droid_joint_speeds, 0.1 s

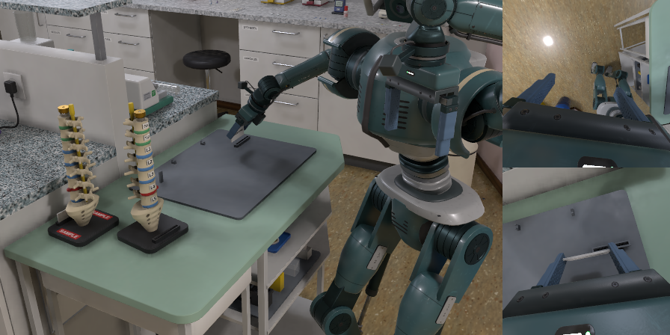R joints 98 136 -123 112 -139 43 59, 167 -665 878, 32 -49 -81, -84 -54 -1, 79. L joints -2 124 32 107 -47 103 -147, 322 334 1261, 0 0 -100, 0 -100 0, 110. Torso joints 429. Base. Camera 954 999 1639, -40 -80 -44, -89 46 -2

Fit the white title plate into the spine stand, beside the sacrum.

[0.32, -0.36, -0.23, 0.57, -0.42, 0.85, 0.74, 0.31, 0.00, 0.00, 0.00, 0.00, 0.00, 0.00, 0.00, 0.00, 0.000, 0.000, 0.000, 0.00]
